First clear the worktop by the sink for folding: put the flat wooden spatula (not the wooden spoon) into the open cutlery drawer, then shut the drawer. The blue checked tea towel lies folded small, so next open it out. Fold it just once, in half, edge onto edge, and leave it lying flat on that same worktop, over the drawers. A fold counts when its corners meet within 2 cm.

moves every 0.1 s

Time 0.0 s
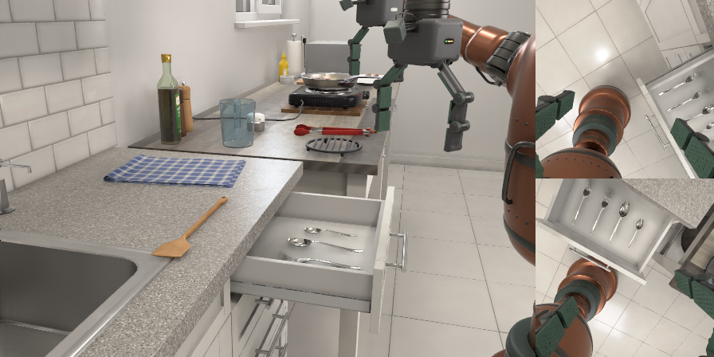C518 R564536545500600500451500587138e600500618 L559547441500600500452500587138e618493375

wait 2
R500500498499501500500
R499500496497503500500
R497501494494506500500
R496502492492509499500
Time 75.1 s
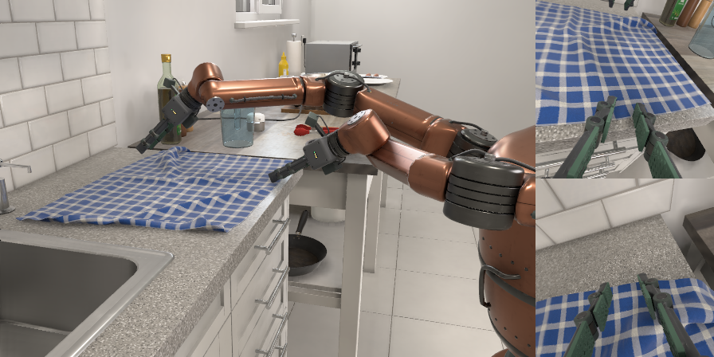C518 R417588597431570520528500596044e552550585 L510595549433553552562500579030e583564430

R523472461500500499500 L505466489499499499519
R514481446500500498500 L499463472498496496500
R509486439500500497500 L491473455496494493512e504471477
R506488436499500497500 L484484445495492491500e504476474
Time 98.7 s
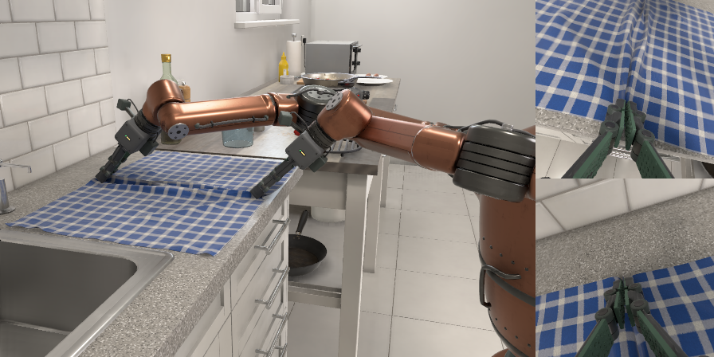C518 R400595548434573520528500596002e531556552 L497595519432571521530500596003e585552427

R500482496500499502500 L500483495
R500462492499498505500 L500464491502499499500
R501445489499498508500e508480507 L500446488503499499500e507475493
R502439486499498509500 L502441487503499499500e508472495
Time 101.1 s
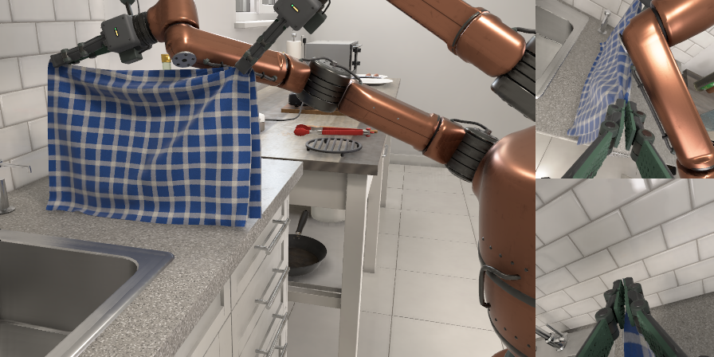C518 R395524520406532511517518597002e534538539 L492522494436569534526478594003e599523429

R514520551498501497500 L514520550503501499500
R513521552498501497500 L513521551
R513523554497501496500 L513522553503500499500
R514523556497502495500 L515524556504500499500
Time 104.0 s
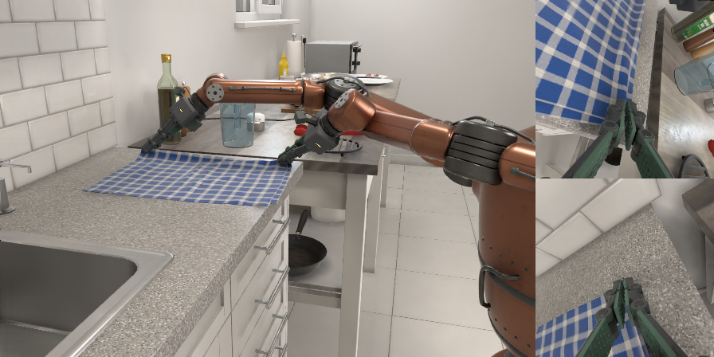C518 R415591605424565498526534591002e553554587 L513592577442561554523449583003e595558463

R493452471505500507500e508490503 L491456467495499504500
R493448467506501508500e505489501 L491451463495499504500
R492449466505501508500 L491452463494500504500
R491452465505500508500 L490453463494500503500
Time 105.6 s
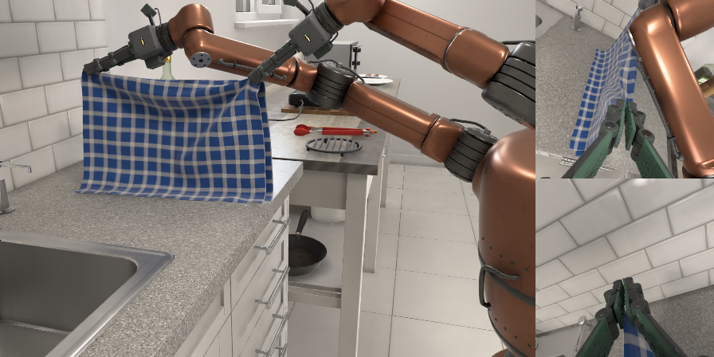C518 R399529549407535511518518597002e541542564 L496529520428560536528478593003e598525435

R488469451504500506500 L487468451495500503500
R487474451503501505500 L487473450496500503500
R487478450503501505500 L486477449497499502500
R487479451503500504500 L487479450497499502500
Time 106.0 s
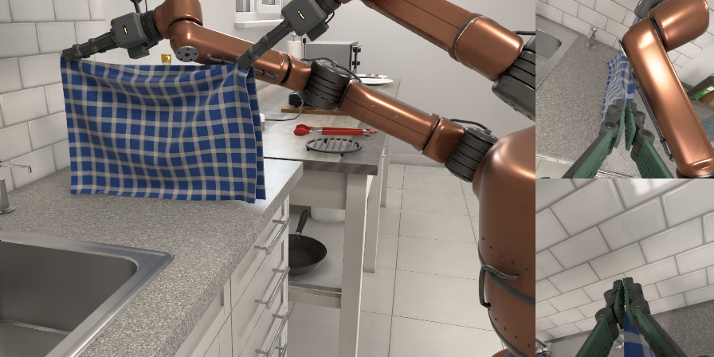C518 R394520531405530513518515597002e535540547 L491520503426559533528483594003e599522428

R489483455502500504500e492494448 L489483455498499502500
R490488461 L490487461498500502500
R491493466501500502500 L491492465
R492495470501500502500 L492496470
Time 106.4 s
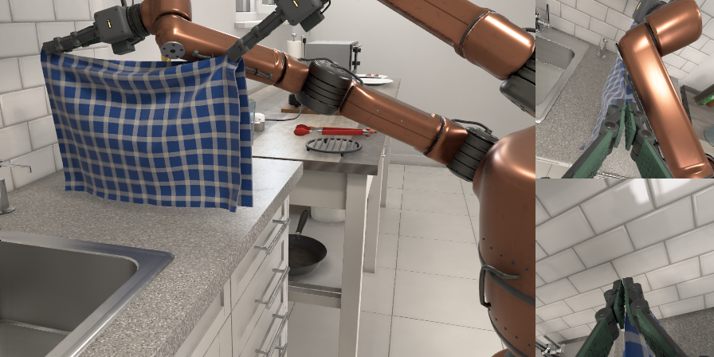C518 R391517519405527513517514597002e532538528 L487516491425559531528485595003e598522422

R495497480 L495498479
hold
R501498498
hold
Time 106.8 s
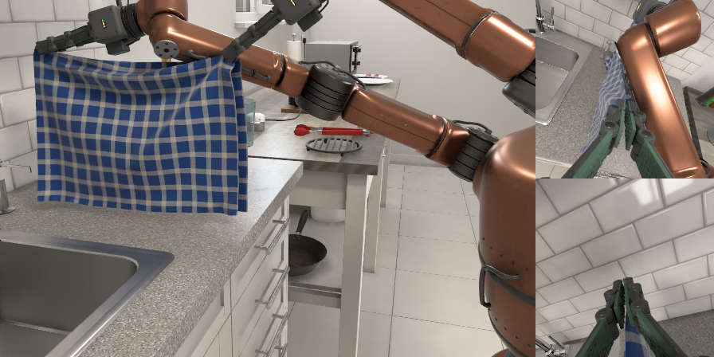C518 R389516514404526513517514597002e532539518 L486515485425558531528485595003e598522419

hold
hold
hold
hold
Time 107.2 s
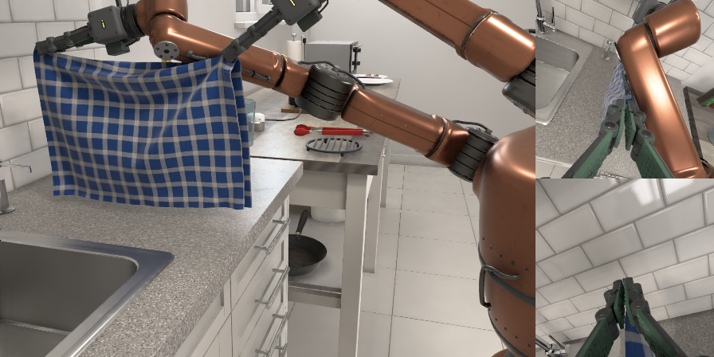C518 R389516514404526513517514598002e532539518 L486516485425559531528485595003e598522419

hold
R500498501 L502499500
Le502496500
R501498501
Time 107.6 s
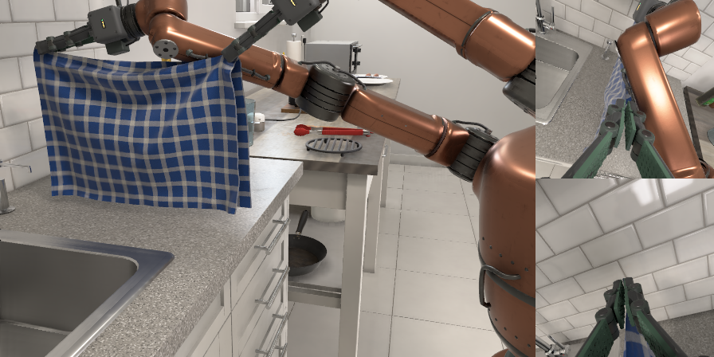C518 R389516514404526513517514598002e532539517 L486516485425559531528485595003e598522419

hold
R501499501 L501498500
hold
hold
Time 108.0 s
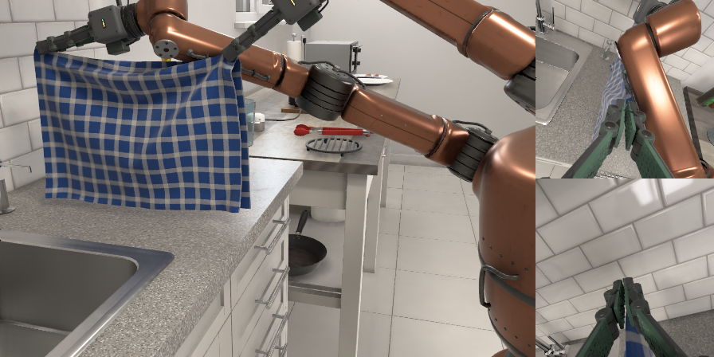C518 R389516515404526513517514598002e532539518 L486515485425559531528485595003e599521419

hold
hold
hold
hold
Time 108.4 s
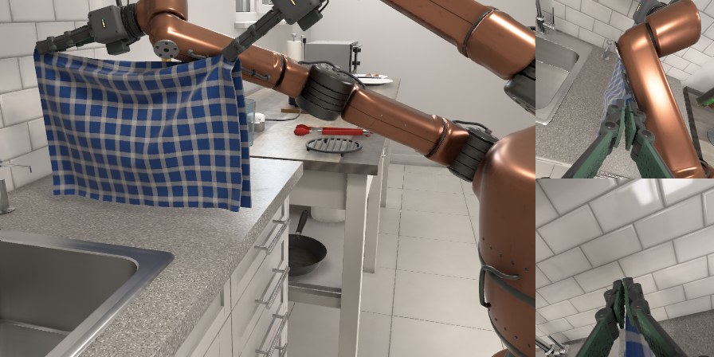C518 R389516515404526513517514598002e532539518 L486515485425559531528485595003e599521419

hold
hold
hold
hold
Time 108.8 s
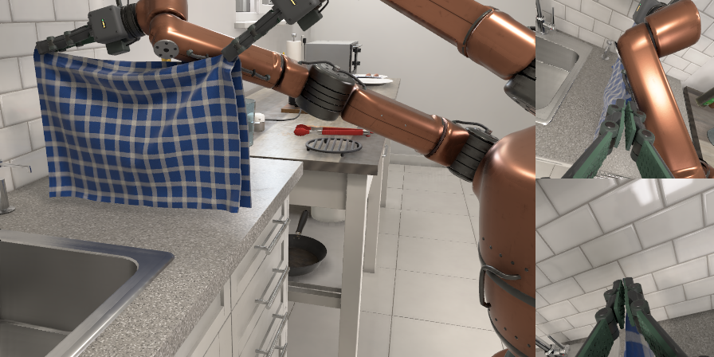C518 R389516515404526513517514598002e532539518 L486515485425558531528485595003e599521419

hold
hold
hold
hold
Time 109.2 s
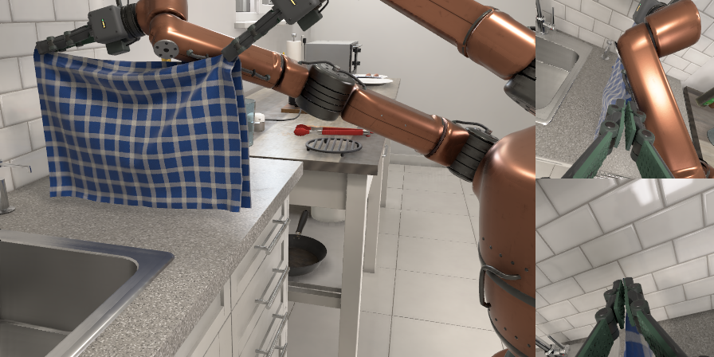C518 R389516515404526513517514598002e532539518 L486515485425559531528485595003e599521419

hold
hold
hold
hold
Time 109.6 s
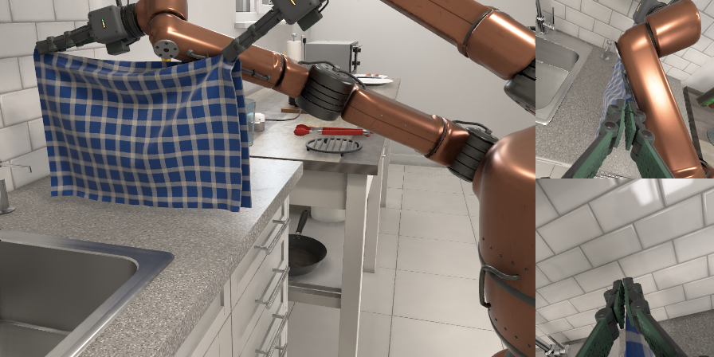C518 R389516515404526513517514598002e532539518 L486515485425559531528485595003e599521419

hold
hold
hold
hold
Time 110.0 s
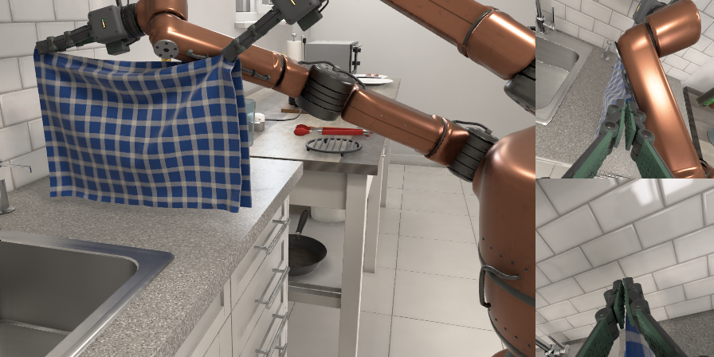C518 R389516515404526513517514598002e532539518 L486515485425559531528485595003e599521419

hold
hold
hold
hold
R501498500501496499500e502500476 L502501499499500500500
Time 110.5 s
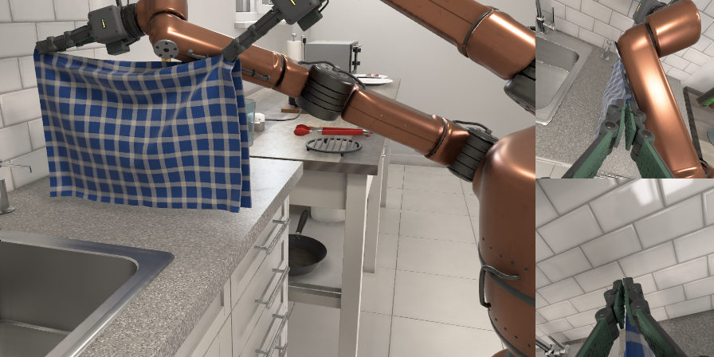C518 R389516515404526513517514598002e532539518 L486515485425559531528485595003e599521419

R501500501502491498500 L502502499499500499500
R501501501503488497500e501499490 L503503499e499500502
R501502501503488497500 L503502499499500499500e500499501
R500501502503489498500e500495528 L503502501499500499500
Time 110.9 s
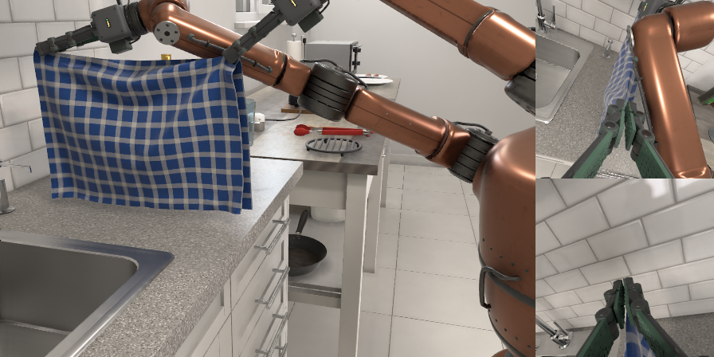C518 R389517514404529503506511599002e532539514 L486516485426560531528486595003e599522419

R501499502502491499500e502490525 L502501500e502497498
R503499501502492499500e504489525 L503501498500500499500e499500500
R502502501501494499500
R500505503501496499500
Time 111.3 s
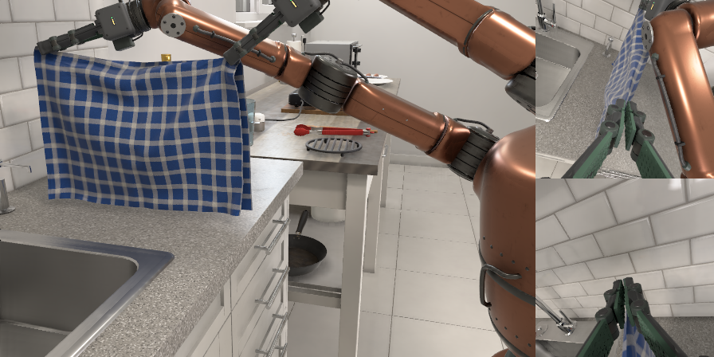C518 R390517515405531494497509600002e533535522 L487517485426560530528486595003e599522419

L502500500499500499500
R501500502
hold
hold
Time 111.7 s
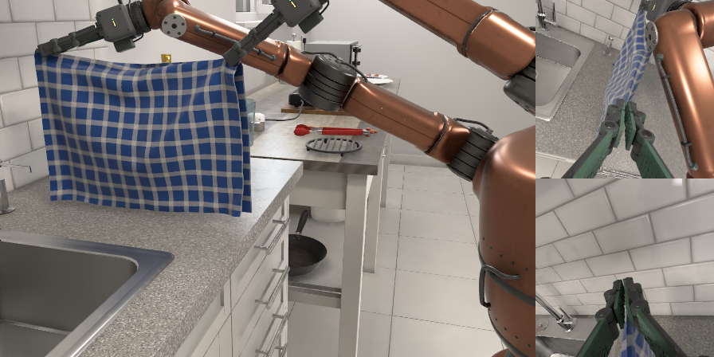C518 R390517515405531493496509600002e534535524 L487517485427561530528486595003e599522420

hold
hold
hold
hold
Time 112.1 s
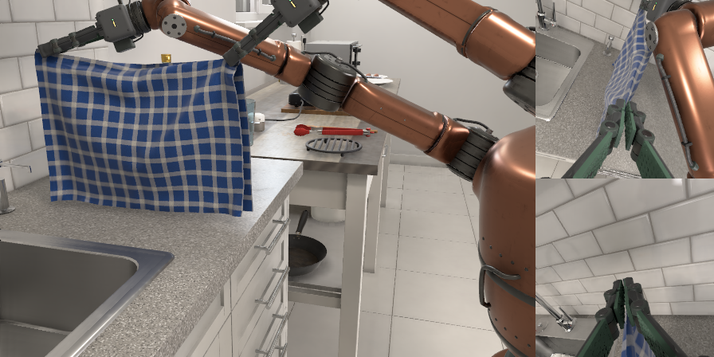C518 R390517515405532493496509600002e534535524 L487517485427561530528487595003e599522420

hold
hold
hold
hold
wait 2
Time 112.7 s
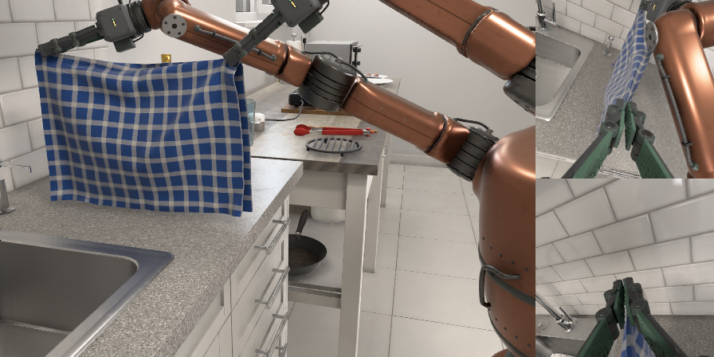C518 R390517515405532493496509600002e534535524 L487517485427561530528487595003e599522420

Le503496499
Le507491499
Le510486500
Le512484502
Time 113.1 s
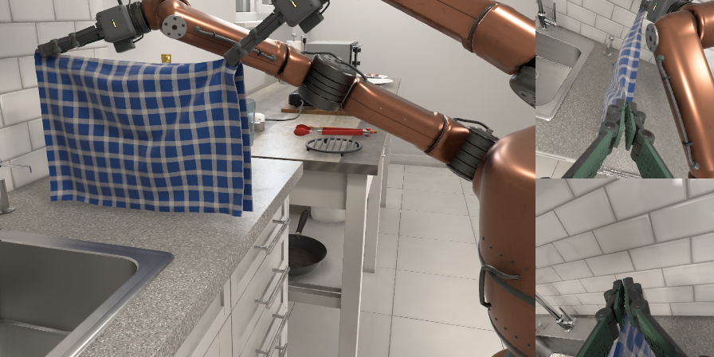C518 R390518515405531493495508600002e534535525 L487517485427561530528487595003e600519420

R500499502 L501500500e512485504
R501502509500501499500e500500491 L502506506e508490502
R504506518500502497500e502498510 L504512513501500499500e504495500
R507509527500504495500e502497527 L507517522
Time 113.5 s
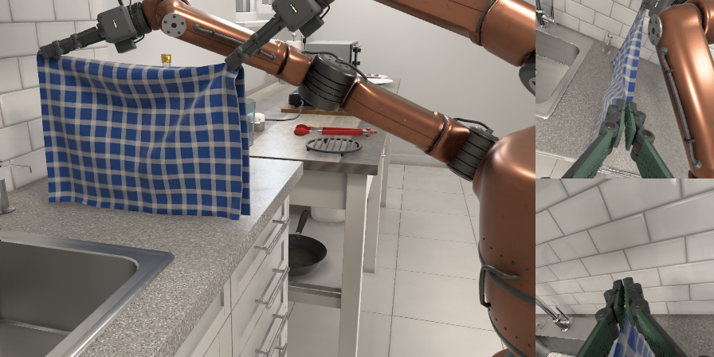C518 R390519519406533494497508600002e534535524 L487520488427561530528486595003e603515420

R509511535499505494500e502497533 L509516528501500499500
R510511538499505493500e503499526 L511515534501501499500
R510511539499504493500e503498522 L511513535501501499500
R511511539499504493500e504498521 L512512537501501498500
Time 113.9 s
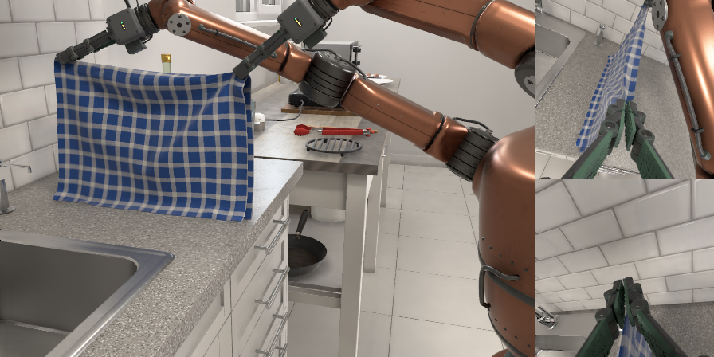C518 R393523532409541499503510599002e535534534 L491525499428562532528484595003e603515423

R511513542499504493500 L513513540501502498500
R511516543498504493500 L512514542502502498500
R511519544498504494500 L512516542502502498500
R512522544497504494500 L513518544502502497500
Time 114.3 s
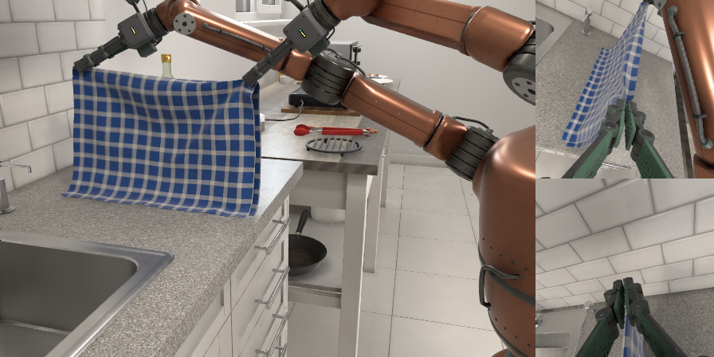C518 R397529547412548502509511599002e536534543 L494531513430563534529482594003e603517431

R513524546497504494500 L514521546502503497500
R512528546497504494500 L514526546503503497500
R512530546497504493500 L513529545503503497500
R512533546497503493500 L514531545503503496500e500512524
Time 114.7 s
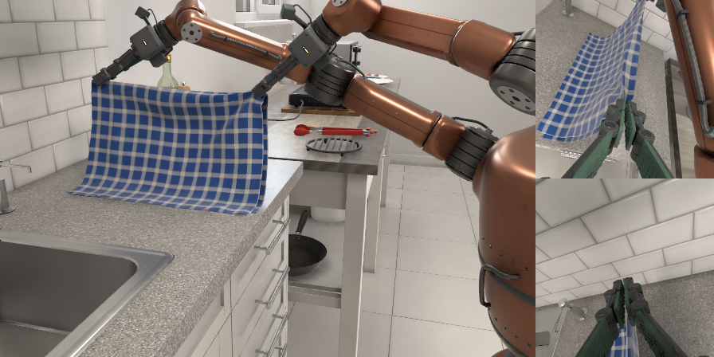C518 R401539563416554505515514598002e539537556 L499540530434565538532478592003e602521440

R512534546497503493500 L514532546503504496500
R512536545496503494500e508508524 L514534545504504497500
R512537543496503495500 L514536544504503497500
R512538542496503495500 L513538542504503498500
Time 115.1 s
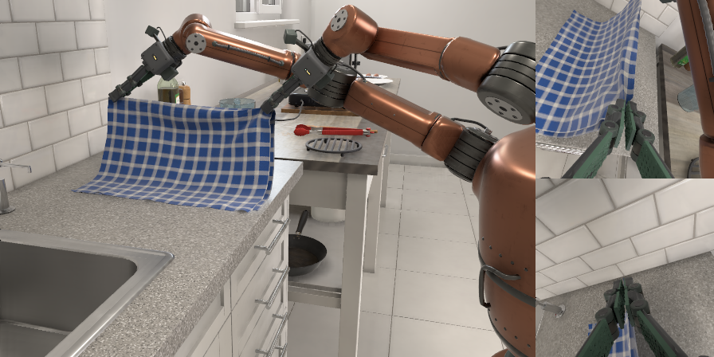C518 R404550577420560505519517597002e542540564 L503550543438566543534473590003e601526448

R512539541496502496500 L514539542504503498500
R511540540496502496500 L513541541505504499500e496517515
R511542539497502496500 L512541539505504499500e497518515
R510542536497502496500 L512542536505504499500e497518514
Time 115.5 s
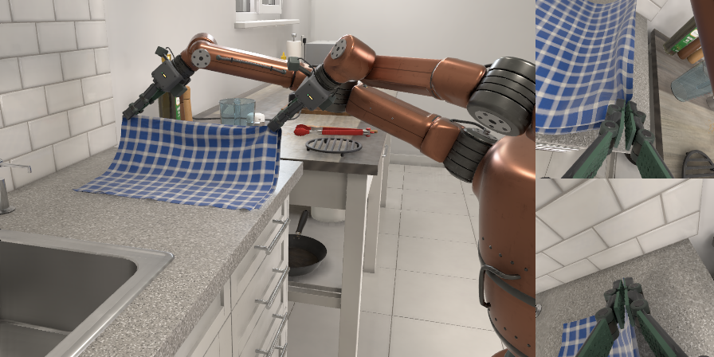C518 R409566593424564504522521595002e545545573 L507567560441564549537468587003e600532455

R509542533497502497500 L511542533505503499500
R508542531497502498500 L510543530505503500500
R508541529497502498500 L510542529505503500500
R508536526497502498500 L510538526504503500500
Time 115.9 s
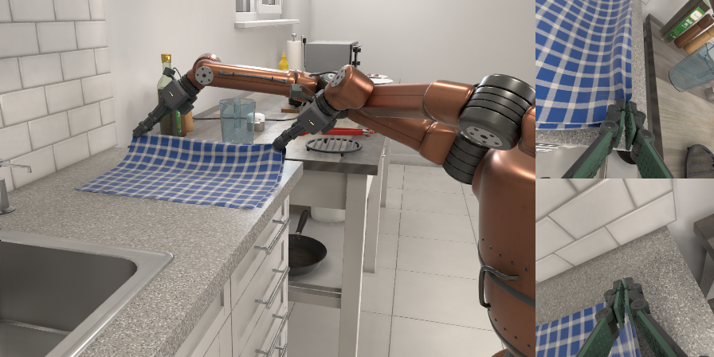C518 R411582604426567503525524594002e547550578 L510581571443561554540463584003e599540459

R507530522498501499500 L509533523503502500500
R507526520 L507528519503501500500e501515513
R506523518499500500500 L507525517502501500500e502514512
R504516512 L505516512e503509509
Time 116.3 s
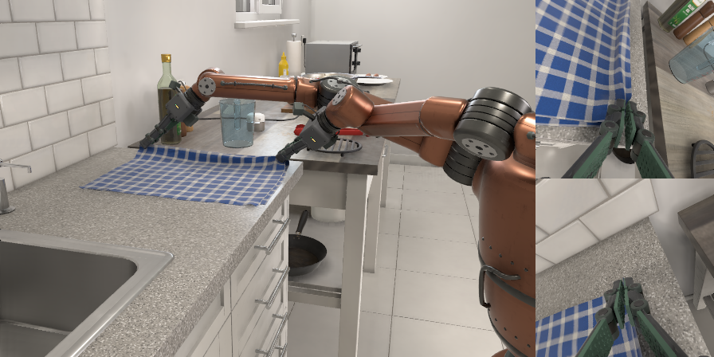C518 R413590610426567503526525593002e548553581 L512591577444560557541460582003e599546464

L503508506501501500500
hold
R501498499
hold
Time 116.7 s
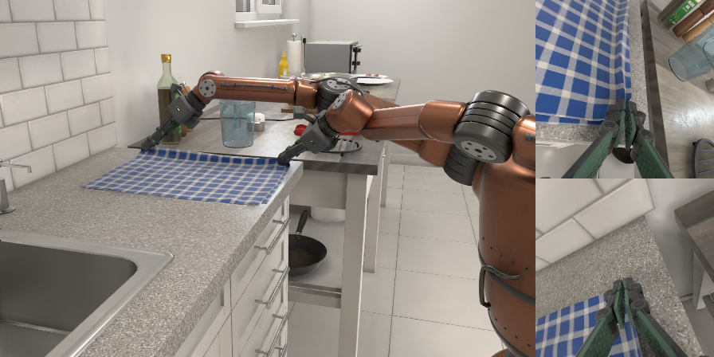C518 R414592612426567502526526593002e548554581 L513593579444560558541460582003e599547466

R501499500500500500513 L501498499500500500513
R501499501 L502498500501500500500
R503499503500500500524 L503497501503501500522
R504499506 L503497504504501499500
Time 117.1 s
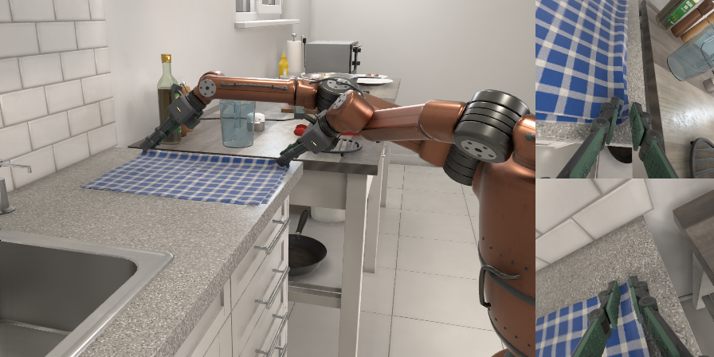C518 R414593612426567502526526593022e548554581 L514593579444559559542458581023e599547465

R505498508 L503496506505501499500
R505497511 L504497510507501499500
R505497514 L505497512509502499500
R505497515 L505498513509502499500
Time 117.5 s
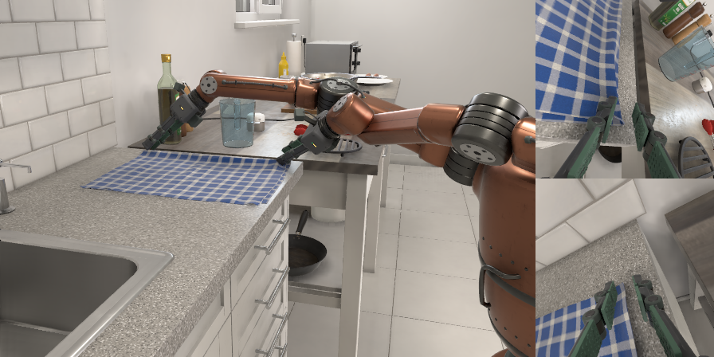C518 R416592617426567502526526593028e548554582 L515592583446554565542451576027e598548464

R505495514500500500497 L505495513509502499500
R509479508 L508479507
R515462500500500500494 L512460497e502475488
R527456490501500497500 L510456480496498502500e505462482
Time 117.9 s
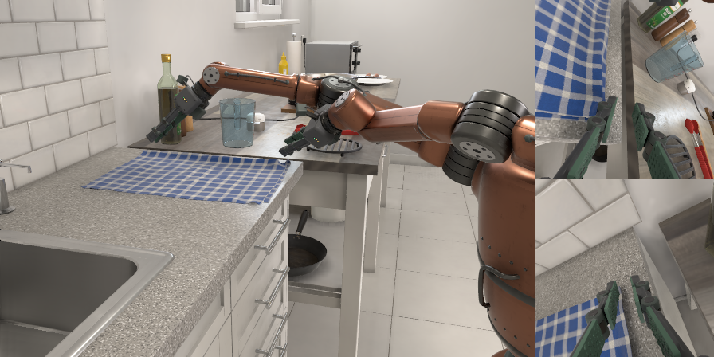C518 R419585619426568502526526593021e549553582 L517584585447551568543446573027e598546463

R538464482501499493495 L506467464490496503500e506459479
R547481477501499488500 L498485451484494504500e507462477
R552494473501498485496 L492496442481493505500e507465476
R556498470501498484500 L490501437480492506500e508467477
